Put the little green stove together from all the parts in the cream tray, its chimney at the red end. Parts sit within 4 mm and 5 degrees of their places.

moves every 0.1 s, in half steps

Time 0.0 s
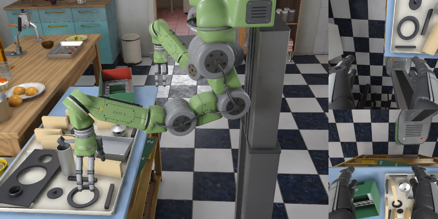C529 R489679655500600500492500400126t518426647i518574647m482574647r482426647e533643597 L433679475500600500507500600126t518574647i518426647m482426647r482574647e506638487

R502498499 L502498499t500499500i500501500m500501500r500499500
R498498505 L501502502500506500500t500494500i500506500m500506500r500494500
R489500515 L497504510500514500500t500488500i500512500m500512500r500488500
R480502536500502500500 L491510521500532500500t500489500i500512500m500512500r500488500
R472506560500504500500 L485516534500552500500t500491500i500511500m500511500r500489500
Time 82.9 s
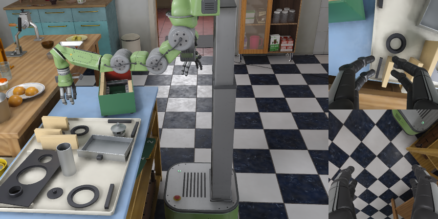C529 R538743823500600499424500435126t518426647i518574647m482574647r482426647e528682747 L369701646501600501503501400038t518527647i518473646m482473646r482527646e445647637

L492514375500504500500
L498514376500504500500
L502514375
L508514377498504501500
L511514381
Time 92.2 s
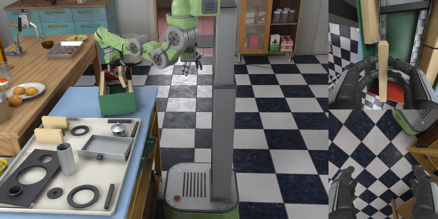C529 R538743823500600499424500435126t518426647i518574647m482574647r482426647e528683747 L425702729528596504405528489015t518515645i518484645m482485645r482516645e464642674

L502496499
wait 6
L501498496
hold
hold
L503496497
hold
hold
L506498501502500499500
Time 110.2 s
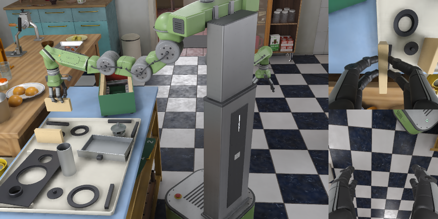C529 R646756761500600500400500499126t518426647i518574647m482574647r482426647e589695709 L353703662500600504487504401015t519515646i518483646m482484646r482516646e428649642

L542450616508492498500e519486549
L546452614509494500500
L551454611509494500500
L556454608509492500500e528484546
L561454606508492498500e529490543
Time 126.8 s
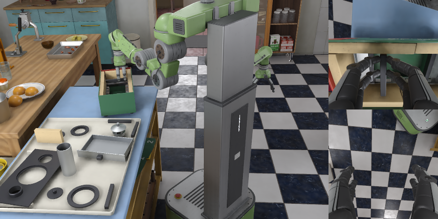C529 R646756761500600500400500499126t518426647i518574647m482574647r482426647e590696710 L426713733501600500511500401010t519513646i518487646m482488646r482513646e470659670

L501530497
L500516496
hold
hold
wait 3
L500498496
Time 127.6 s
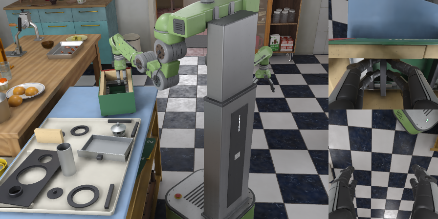C529 R647756761500600500400500499126t518426647i518574647m482574647r482426647e590696710 L426717733501600500511500401010t519513646i518487646m482488646r482513646e470662670

hold
hold
hold
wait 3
L499506498
L499514498498502501500
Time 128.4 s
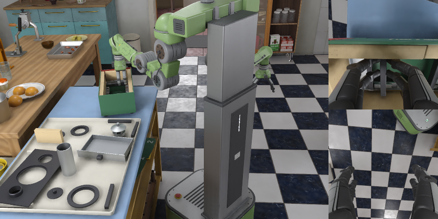C529 R647756761500600500400500499126t518426647i518574647m482574647r482426647e590696710 L426718733501600500511500401010t519513646i518487646m482488646r482513646e470662670

Re500498500 L499522498e499524503
Re500496500 L499524498e500530500
L500518496
L500508496
hold
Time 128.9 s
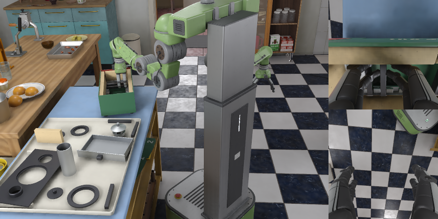C529 R647756761500600500400500499126t518426647i518574647m482574647r482426647e590695710 L426722733500600500510500401010t519513646i518487646m482488646r482513646e470667670

hold
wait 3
L501504497t500492496i500512495m500512495r500488495
Lt500501500i500501500m500501500r500499500
Li500499500m500499500r500501500
Lt500501500i500498500m500498500r500501500
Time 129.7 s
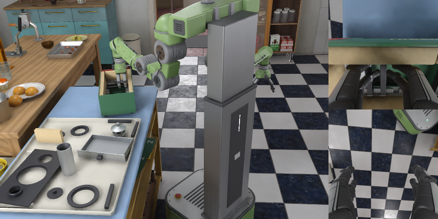C529 R647756761500600500400500499126t518426647i518574647m482574647r482426647e590695710 L426722733500600500510500401011t519514646i518487646m482487647r482515646e470667670

Lt500502500i500497500r500501499
Lm500499499r500501499
hold
Li500498501m500499500r500501500
Lr500500501
Lt500502500
L501498497t500502501i500497501r500499500
L501488497t500502501
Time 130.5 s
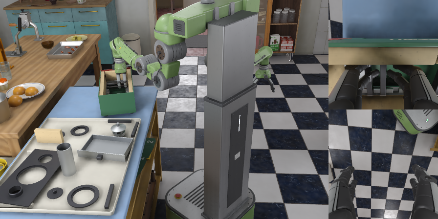C529 R647756761500600500400500499126t518426647i518574647m482574647r482426647e590695710 L426722733500600500510500401016t519516646i518484646m482484646r482517646e470667670

L501480497t500500501
L501482497m500499500r500501500
L501488497t500501500m500498500
Lt500501500r500502501
hold
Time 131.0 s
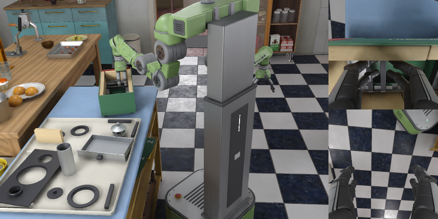C529 R647756761500600500400500499126t518426647i518574647m482574647r482426647e590695710 L426719733500600500510500401019t519518646i518482646m482483646r482517646e470665670

hold
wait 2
L500486496t500506500i500494500m500494500r500506500
L498470496t500509500i500491500m500491500r500509500
L499444498
L499420498e498460505
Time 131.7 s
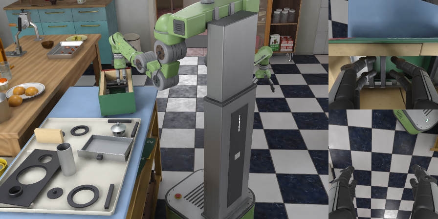C529 R647756761500600500400500499126t518426647i518574647m482574647r482426647e590695710 L426713733500600500510500401034t519525647i518475646m482475646r482525647e470662670

L498398496e490452507
Re500504500 L489390492e488436506
Re500510500 L469410480500502500500e480436501
L448440469
L426474453500504500500
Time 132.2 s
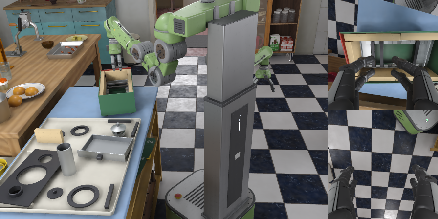C529 R647756761500600500400500500126t518426647i518574647m482574647r482426647e590696710 L420691730500600500509500400037t519527646i518473646m482473646r482527647e466648671

L411500440500506500500
L405512430500506500500
L405514425500506500500
L410514423500506500500e450518474
Re500498500 L413514419501506502500
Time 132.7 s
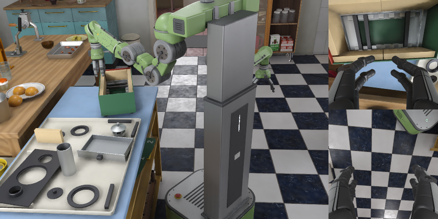C529 R647756761500600500400500499126t518426647i518574647m482574647r482426647e590696710 L397693713501600500504500400037t519527646i518473646m482473646r482527647e454649665

L416514413501506502500
L419512409501506502500
L423516405498506501500
L426514401498506501500
L431514398501506502500
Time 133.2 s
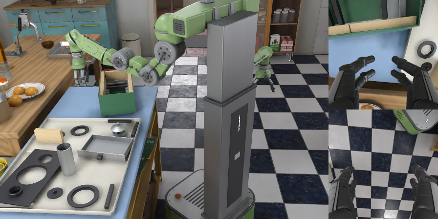C529 R646756761500600500400500499126t518426647i518574647m482574647r482426647e590696710 L376697690501600500499500400037t519527646i518473646m482473646r482527647e442652656

Re500498500 L436514394501506502500e463520454
L441514391499506503500
L446514386498506501500
L451514384498506501500
L454514382499506503500
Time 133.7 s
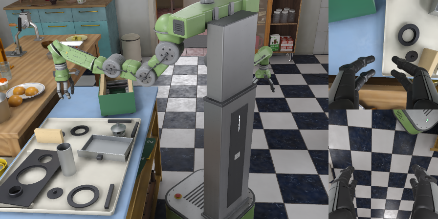C529 R646756761500600500400500499126t518426647i518574647m482574647r482426647e590695710 L360701661501600500493500400037t519527646i518473646m482473646r482527647e433655643

L460514379501506502500
L465514376500506500500
L471512375498506501500
L478514374499506503500
L483518380499506503500
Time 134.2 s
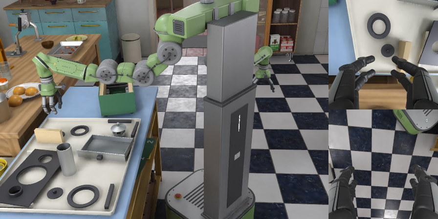C529 R646756761500600500400500499126t518426647i518574647m482574647r482426647e590695710 L351705630500600500487500401037t519527646i518473646m482473646r482527647e427656627

L489524393
L495530426498502501500
L498530458
L501522484
L502510495
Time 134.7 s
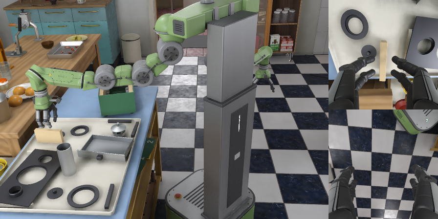C529 R646756761500600500400500499126t518426647i518574647m482574647r482426647e590695710 L349712612500600500485500401037t519527646i518473646m482473646r482527647e426658619

L502502499500502500500
hold
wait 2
L503498501
hold
hold
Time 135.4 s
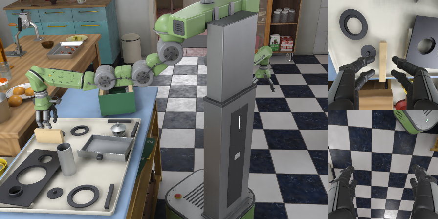C529 R646756761500600500400500499126t518426647i518574647m482574647r482426647e590695710 L349712612500600500484500401037t519527646i518473646m482473646r482527647e426659619

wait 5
L504498503
hold
hold
L504498498
hold
Re500490500 L502500499
L502508499
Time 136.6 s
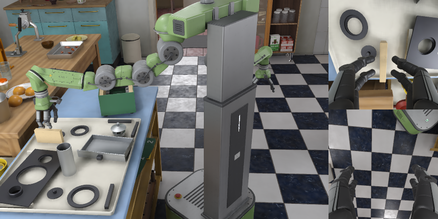C529 R646756761500600500400500499126t518426647i518574647m482574647r482426647e590695710 L350713613500600500484500401037t519527646i518473646m482473646r482527647e426659619

L502516499
L504530500
L502536499501500502500
L503536501
L502528499
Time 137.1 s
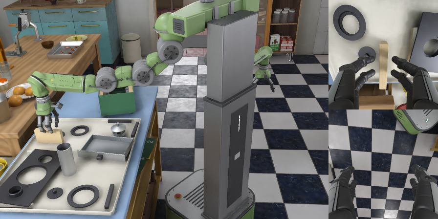C529 R646756761500600500400500499126t518426647i518574647m482574647r482426647e590694710 L350720613500600500484500401037t519527646i518473646m482473646r482527647e427662619

L502516499
L502508499
hold
hold
hold
hold
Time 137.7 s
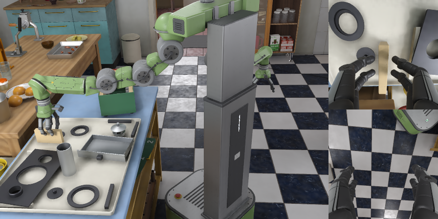C529 R646756761500600500400500499126t518426647i518574647m482574647r482426647e590694710 L350723613500600500484500401037t519527646i518473646m482473646r482527647e427663619

Lt500495500i500505500m500505500r500494500
Lt500489500i500510500m500511500r500488500
Lt500488500i500511500m500511500r500488500
Lt500498499i500503499m500504499r500496498
Lt500491496i500514495m500514495r500486494
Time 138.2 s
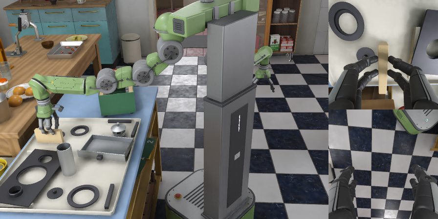C529 R646756761500600500400500499126t518426647i518574647m482574647r482426647e590694710 L350723612500600500484500401020t519518646i518481646m482482646r482518646e427663619

Lt500483492i500525488m500525488r500475487
Lt500477490i500532484m500532484r500467483
Lm500531484
hold
Lt500480490
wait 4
L503494501
hold
hold
hold
L503482501
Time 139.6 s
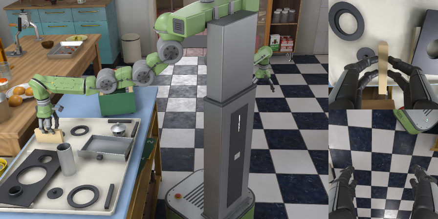C529 R646756761500600500400500499126t518426647i518574647m482574647r482426647e590694710 L350723613500600500484500401015t519515645i518484645m482484645r482515645e427663619

L503466505
L498444526499502503500
L494430553497502504500
L491428586497504506500
L492440610496506509500
